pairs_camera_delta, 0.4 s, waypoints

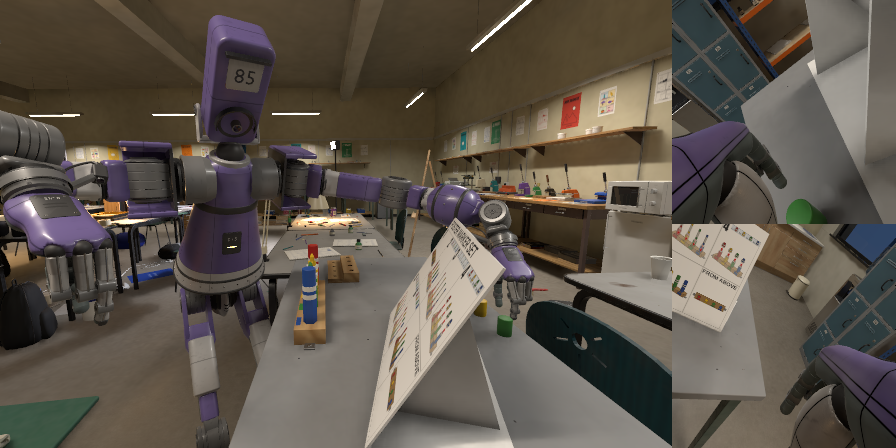R -291 99 353, 1 99 15, 85 6 -52, 24, tips 16 19 125, 15 74 126, 6 43 74, -10 41 66. L 389 191 683, 2 99 15, 2 -15 99, 29, tips 15 -16 124, 15 -77 126, 6 -43 74, -10 -40 66. Base. Camera 1181, -1 -99 -15

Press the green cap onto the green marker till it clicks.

R: position x=+0 y=+0 z=+0 grip=-1 thumb thumb_x=+0 thumb_y=+0 thumb_z=+0 index index_x=+0 index_y=+0 index_z=+0 middle middle_x=+0 middle_y=+0 middle_z=+0 ring ring_x=+0 ring_y=+0 ring_z=+0 | L: position x=+0 y=+16 z=+3 grip=+1 thumb thumb_x=+0 thumb_y=-1 thumb_z=+0 middle middle_x=+0 middle_y=+0 middle_z=+0 ring ring_x=+0 ring_y=-1 ring_z=-1 | base forward=+0 left=+0 turn_left=+0.0
